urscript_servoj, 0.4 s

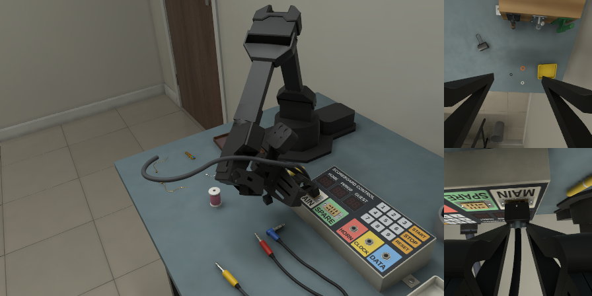R joints 36 26 102 34 106 -151, 219 -218 93, -89 2 -45, -1 -100 -1, 21. L joints 1 -4 99 -1 85 1, 396 470 201, -1 2 -100, 0 100 2, 66. Camera 639 284 618, -34 -76 -55, -88 46 -9
servoj([0.6296, 0.4575, 1.7789, 0.5939, 1.8540, -2.6346]) # right
rq_move(174) # right
servoj([0.0104, -0.0679, 1.7288, -0.0177, 1.4902, 0.0146]) # left
rq_move(0) # left

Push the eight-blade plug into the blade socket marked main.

servoj([0.6289, 0.4586, 1.7864, 0.5973, 1.8459, -2.6361]) # right
rq_move(213) # right
